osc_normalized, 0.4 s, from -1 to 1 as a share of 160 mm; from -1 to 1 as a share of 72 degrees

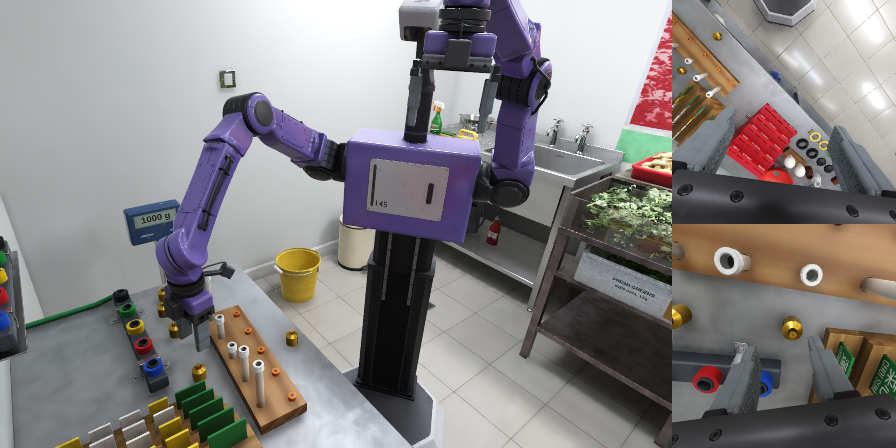R 562 -365 104, 1 0 -100, 34 94 0, 48. L 459 74 581, 0 0 -100, 0 100 0, 94. Base. Camera 1106 76 704, -87 -23 -44, -28 96 4

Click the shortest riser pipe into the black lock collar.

[-0.197, 0.266, -0.040, 0.002, 0.003, 0.000, -0.03, 0.000, 0.000, 0.000, 0.000, 0.000, 0.000, -1.00, 0.000, 0.000, 0.000]
